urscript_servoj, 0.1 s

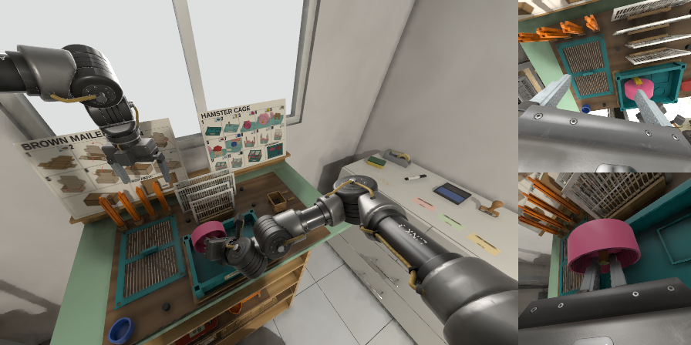R joints 74 6 -108 113 -18 -61 -37, 459 137 935, 57 61 -56, 36 -79 -50, 17. L joints 129 31 -128 94 -72 32 146, 553 308 1136, 0 0 -100, 0 -100 0, 110. Torso joints 772. Base. Camera 136 -5 1480, 78 -4 -63, -6 -100 0
servoj([1.2890, 0.1014, -1.8827, 1.9678, -0.3219, -1.0701, -0.6506]) # right
rq_move(216) # right
servoj([2.2533, 0.5388, -2.2426, 1.6334, -1.2569, 0.5547, 2.5564]) # left
rq_move(0) # left
set_torso([0.772])
set_base([0.000, 0.000, 0.0000])

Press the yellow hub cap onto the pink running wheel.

servoj([1.2932, 0.0944, -1.8667, 1.9373, -0.3410, -1.0420, -0.6437]) # right
rq_move(255) # right
servoj([2.2520, 0.5381, -2.2436, 1.6302, -1.2565, 0.5554, 2.5540]) # left
set_base([0.000, 0.000, 0.0001])
